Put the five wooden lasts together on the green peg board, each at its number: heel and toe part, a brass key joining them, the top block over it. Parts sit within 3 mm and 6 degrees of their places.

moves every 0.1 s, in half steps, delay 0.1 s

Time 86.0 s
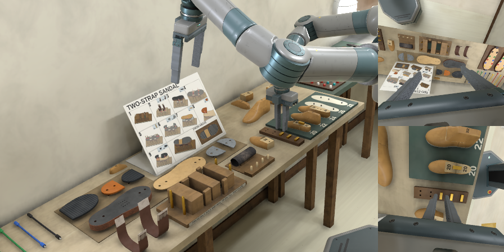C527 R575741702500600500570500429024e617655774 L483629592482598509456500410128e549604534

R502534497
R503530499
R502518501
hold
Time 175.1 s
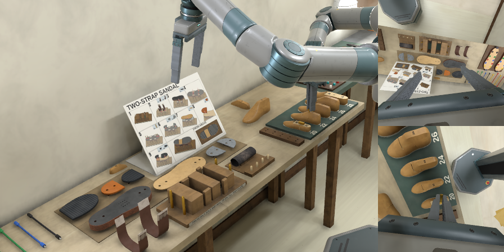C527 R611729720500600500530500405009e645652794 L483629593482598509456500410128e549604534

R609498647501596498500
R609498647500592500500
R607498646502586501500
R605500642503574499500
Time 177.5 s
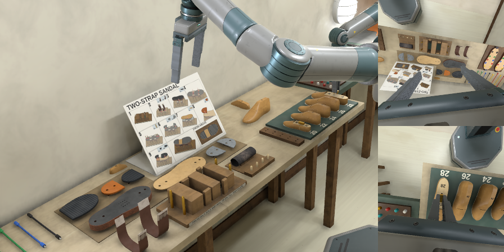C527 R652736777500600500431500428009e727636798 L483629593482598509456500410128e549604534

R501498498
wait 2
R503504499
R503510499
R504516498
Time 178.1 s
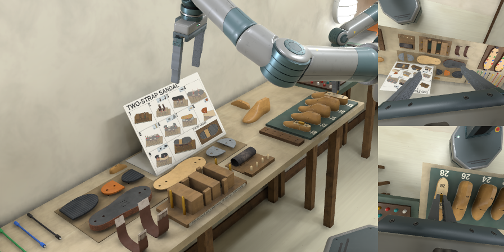C527 R652737776500600500431500428009e727636798 L483629593482598509456500410128e549604534

R502518497
R502516497
R501512498
hold
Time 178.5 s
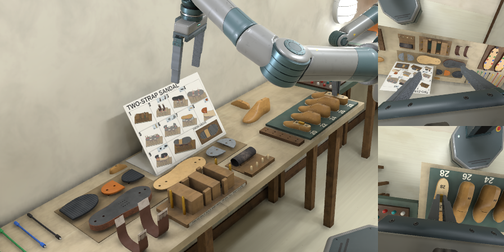C527 R652740776500600500431500428009e726637798 L483629593482598509456500410128e549604534

hold
hold
R503500499500502500512
hold
hold
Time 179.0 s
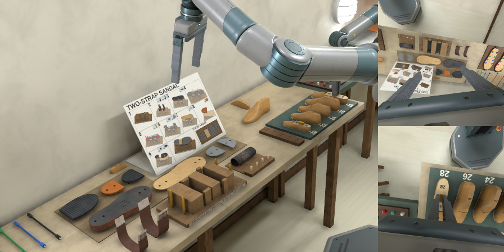C527 R652740776500600500431500428020e726637798 L483629593482598509456500410128e549604534

hold
R501492498
R501478498
R494460499
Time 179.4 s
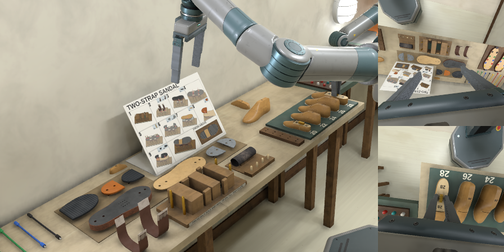C527 R652740776500600500430500428021e726637798 L483629593482598509456500410128e549604534

R484442499
R461444502
R437460503500502500500
R404480507500502500507e409520529
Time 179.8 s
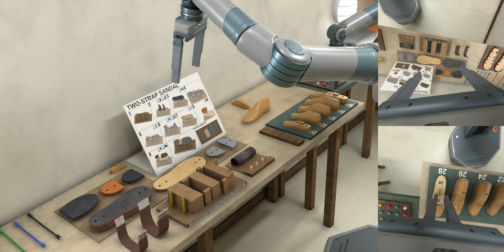C527 R648731776500600500430500428021e726636798 L483629593482598509456500410128e549604534

R373492508500504500500e372526532
R347496512500504500509e350526530
R331498511502506501500e330528520
R324498511502506501508
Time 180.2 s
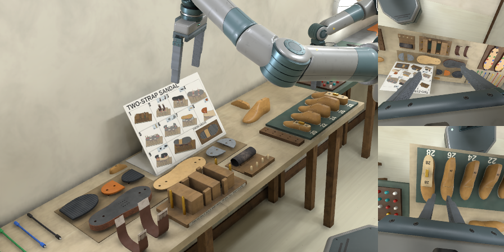C527 R625730778501600499429500430034e707640803 L483629593482598509456500410128e549604535

R321498512502508501500
R321498512501508503503
R321498512501508503500
R321498512501508503500
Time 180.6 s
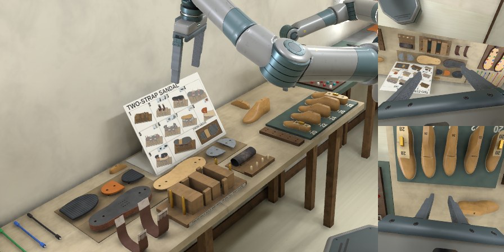C527 R593730780501600499426500433045e677645804 L483629593482598509456500410128e549604534

R321500512e331512450
R331508511502506501500
R347518512
R374532510503504502500
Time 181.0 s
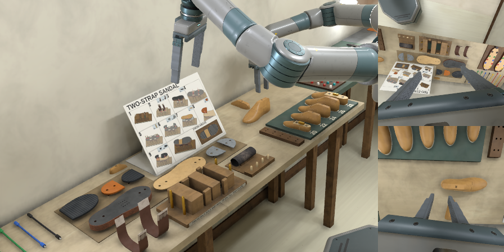C527 R562731782501600499423500436045e648647796 L483629593482598509456500410128e549604534

R405542510
R436544508502502504500
R465536507
R487522506
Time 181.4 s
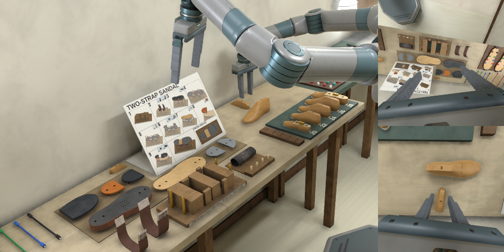C527 R545737783501600499422500438045e629651785 L483630592482598509456500410128e549604534

R500510504
hold
hold
hold
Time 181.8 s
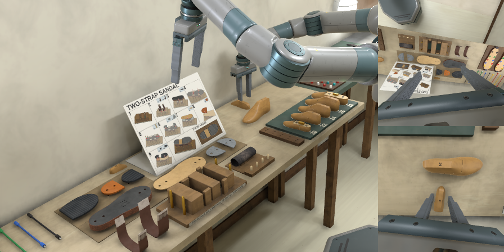C527 R544739784500600500422500438045e628653783 L483629592482598509456500410128e549604534

R502520501
R503542502
R504560500
R506558501
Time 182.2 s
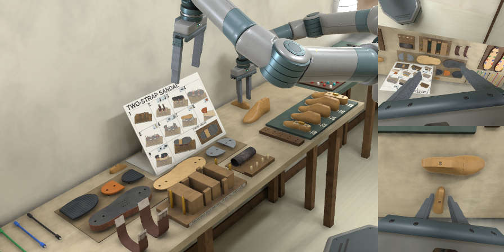C527 R544744784500600500422500438045e627655783 L483629592482598509456500410128e549604534

R503542502
R503522499
R501508498
R503500499500498500496
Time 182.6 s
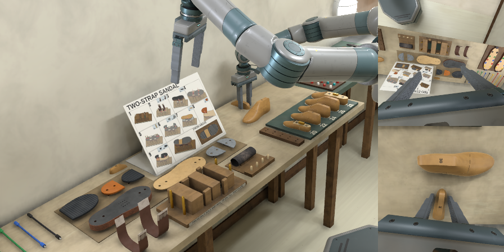C527 R544751784500600500422500438045e626659781 L483629592482598509456500410128e549604534

hold
R502498501500500500496
hold
R502498501500500500496
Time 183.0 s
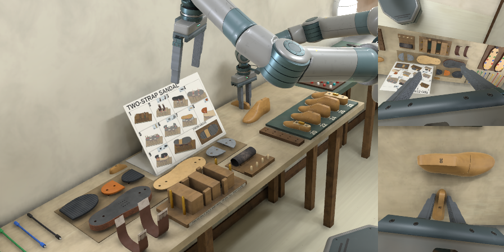C527 R544751784500600500422500437037e626659780 L483629592482598509456500410128e549604534

hold
R503498499500500500496
R503498499
R504494500502500501496
R514482499
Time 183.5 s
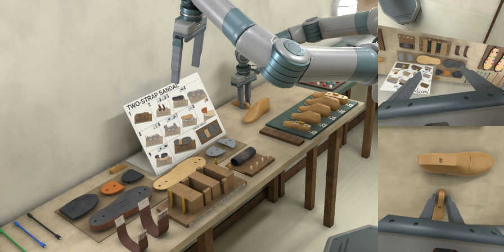C527 R544751784500600500422500437033e626659780 L483629592482598509456500410128e549604534

R527462498
R553430495
R579400490497498501500
R613384488
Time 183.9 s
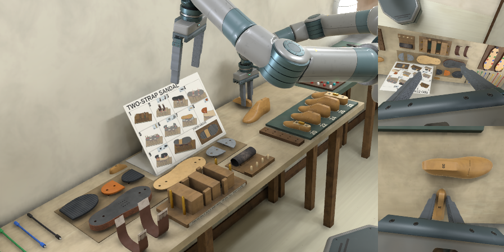C527 R548746783500600501422501437032e631656785 L483630592482598509456500410128e549604534

R640384483497496498500
R664412481
R678444478499494497500
R683474477499494497500
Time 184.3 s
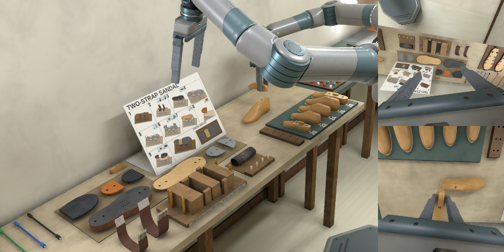C527 R570727781499600501423500436032e653646798 L483629592482598509456500410128e549604534

R685490478497494498500e655480530
R685496478497494498500e656482518
R685498478497494498500e657478508
R684500475499494497500
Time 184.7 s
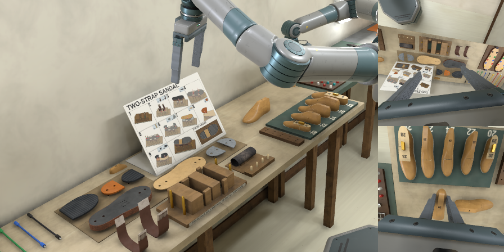C527 R601724777499600501426500433032e682642804 L483629593482598509456500410128e549604534

R683500477499494497500
R676500477
R665500480498496499500
R641502481
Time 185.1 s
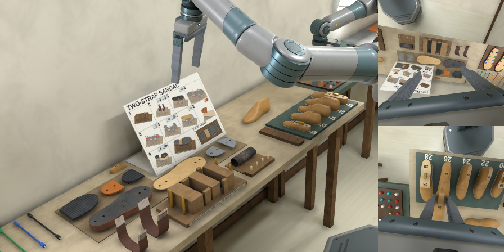C527 R633724774499600501428500430032e711638803 L483629593482598509456500410128e549604534

R613504485498496499500
R579518490
R552532492
R528548496
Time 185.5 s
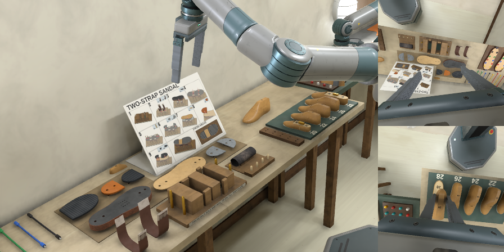C527 R654725771499600500430499429032e732633796 L483629593482598509456500410128e549604534

R513556498
R504548500
R501534498
R501516498
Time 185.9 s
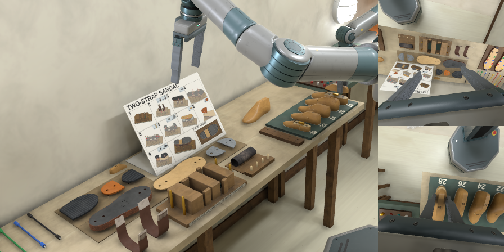C527 R657734771500600500430500429032e732634796 L483629593482598509456500410128e549604535

R501506498
hold
hold
R501504498
R501508498
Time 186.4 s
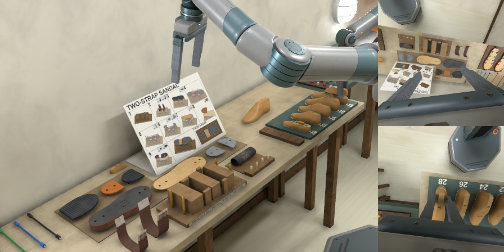C527 R657736771500600500430500429032e731635797 L483629593482598509456500410128e549604534

R502514497
R504516498
R503516499
R500512500
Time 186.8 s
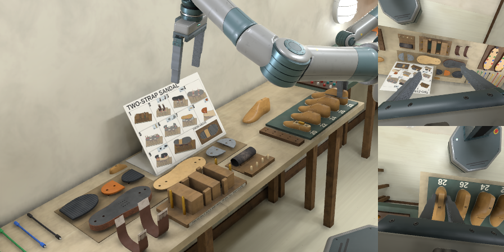C527 R658739770500600500430500429032e730635797 L483629593482598509456500410128e549604534

R500506500
hold
R501500498500502500500
hold
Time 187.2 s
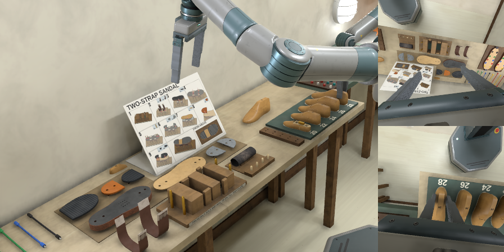C527 R657740770500600500430500429032e730636797 L483629593482598509456500410128e549604534

hold
hold
R503500499500500500512
hold
hold
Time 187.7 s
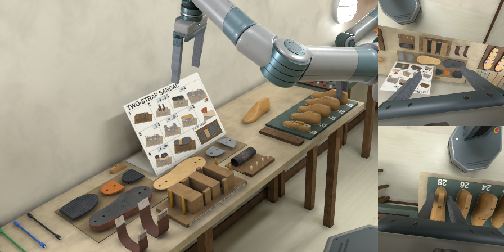C527 R657740770500600500429500429044e729636797 L483629593482598509456500410128e549604534

hold
R500490500
R500476500
R500448500
R498414499500502500500
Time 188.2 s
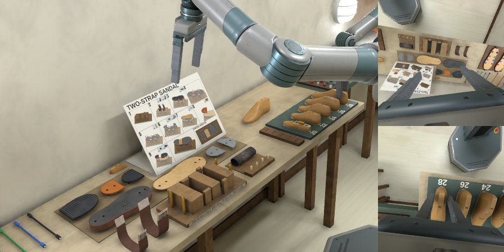C527 R657739771500600500429500429044e730635797 L483629593482598509456500410128e549604534

R492390505500510500500
R479382511500524500500
R462398519500542500494
R443428531500562500500
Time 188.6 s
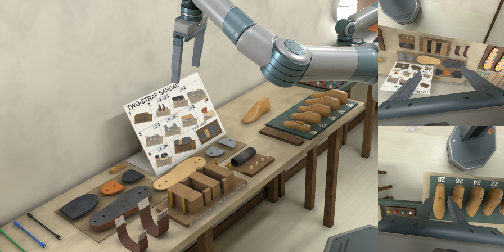C527 R656722771500600500425500434044e734632795 L483629593482598509456500410128e549604534

R426458539500580500497
R413482545500592500500
R414492544500590500500e416516530
R425498541500580500500e426510525
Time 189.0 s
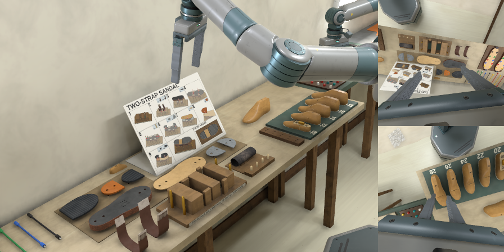C527 R644713778500600500404500472035e726633799 L483629593482598509456500410128e549604535

R443498531500562500500
R462498519502544501500
R479498511502526501500
hold
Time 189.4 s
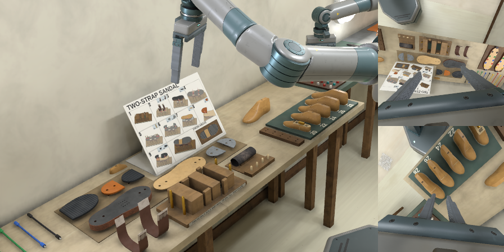C527 R632713784500600500401500513035e715635802 L483629593482598509456500410128e549604534

R499498502
hold
hold
B501502501
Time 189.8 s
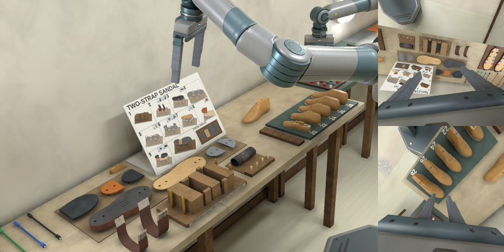C527 R631712784500600500402500518035e714635802 L483629593482598509456500410128e549604534

B504507505
B509514510
R498498496 B513522515
B517530520
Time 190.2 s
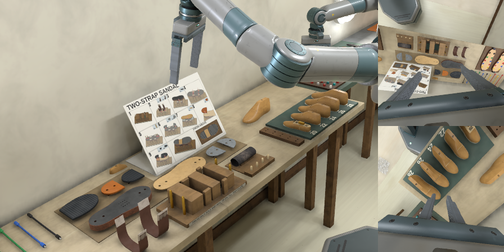C527 R625713782500600500401500516035e709635801 L481628587482598508458500409128e547604531

B521537525
B525543529
B527548533
B529552536
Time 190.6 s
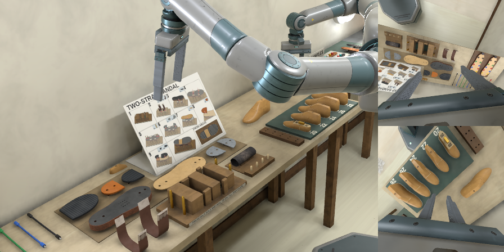C527 R597713765500600500400500508035e682635793 L469629560481598507465500406128e541604512

B531556538
B533559540
B534561542
B534562543
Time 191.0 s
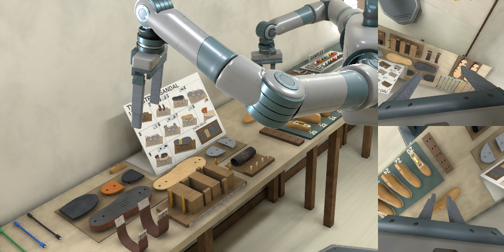C527 R560713739500600500400500497035e643635776 L457629520481598505476500403128e534604481

B534562542
B533561541
B532558539
B531554537
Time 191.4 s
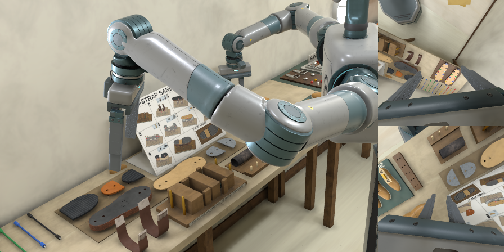C527 R524713705500600500401500484035e601635752 L449629474480598503489500401128e530604446

B529550535
B526545532
B522540527
B519533523
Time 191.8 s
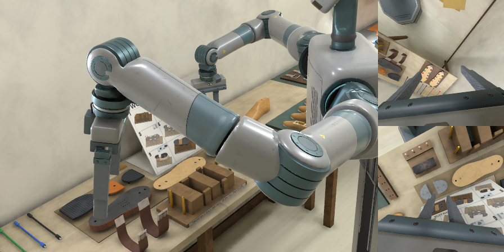C527 R498712675500600500403500474035e569635729 L446630438480598501499501400128e531604416

B515526518
B511518513
B506511507
hold
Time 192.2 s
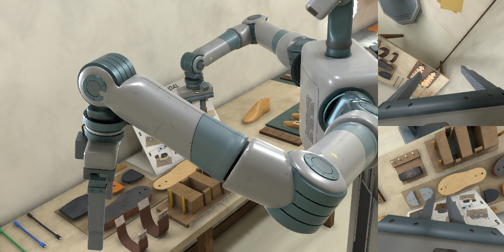C527 R487712659500600501405500470035e553635715 L447630420480598500504501400128e532604401

hold
hold
hold
hold
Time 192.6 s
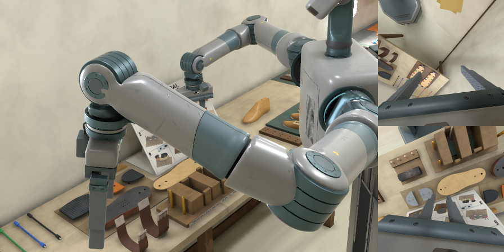C527 R487713659500600500405500470035e552635714 L447629420480598499504500400128e532604399

hold
hold
hold
hold
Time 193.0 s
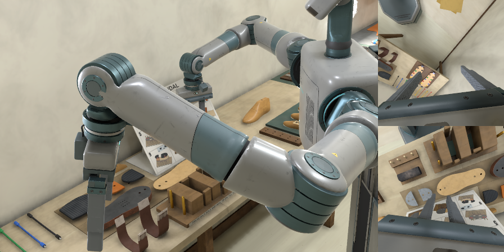C527 R487713659500600500405500470035e551635714 L447629420480598500504500400128e532604399

hold
hold
R498482499
R494462499
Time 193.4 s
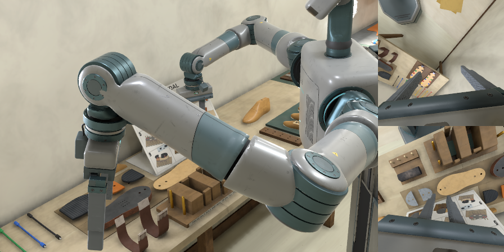C527 R487713659500600500405500470035e551635714 L447629420480598499504500400128e532604399

R487428499
R478400498
R469378497
R460370496
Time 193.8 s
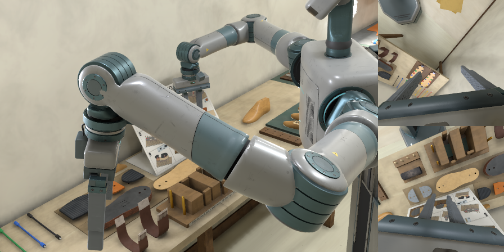C527 R484700659500600500405500470035e550633713 L447629420480598499504500400128e532604399

R449382495
R440404494
R430438495500506500500e431480474 Le496500502
R422466494501516503500
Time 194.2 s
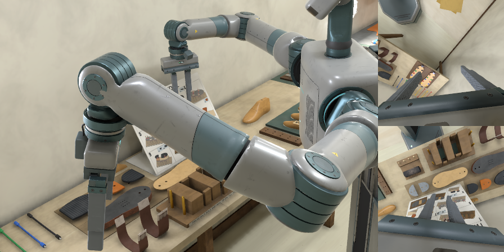C527 R474680658500600500405500470035e541629711 L447629420480598499504500400128e532604399

R410486494499532506500
R399496492499550509500
R388498492501570514500
R379500494503584518500
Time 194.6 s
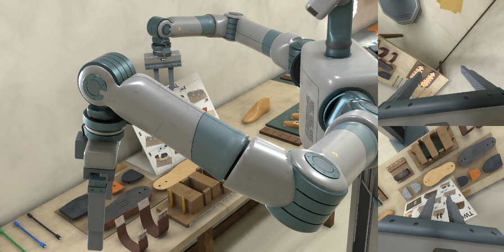C527 R458677657497600499400497491035e530628705 L447629420480598499504500400128e532604399

R374500495505594519500e422496452
R374502495505594519500e416492441
R380516497507586516500
R389534497508572514500
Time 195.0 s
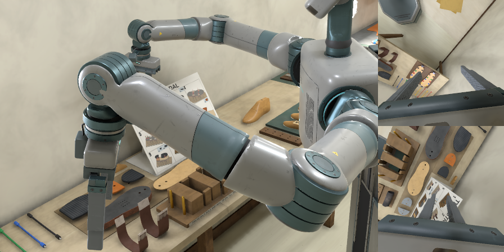C527 R436678656489599506411487544035e516627697 L447629420480598499504500400128e532604399

R399560496507552511500
R411588497506534509500
R421612498
R431626497
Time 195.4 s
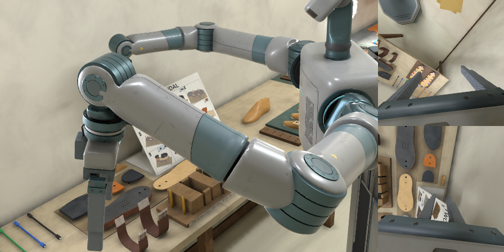C527 R418689655487598513429481568035e503630686 L447629420480598500504500400128e532605400

R440636498501502503500
R450638497
R459636498
R469632500
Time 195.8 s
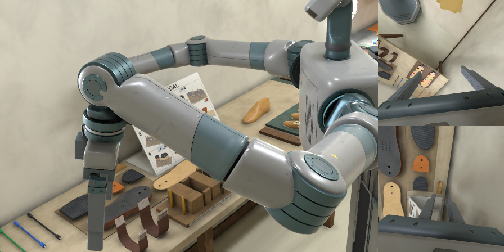C527 R407713654487598514431481570035e496640678 L447629420480598500504500400128e532605400

R479620499
R487604502
R494576501
R500548500
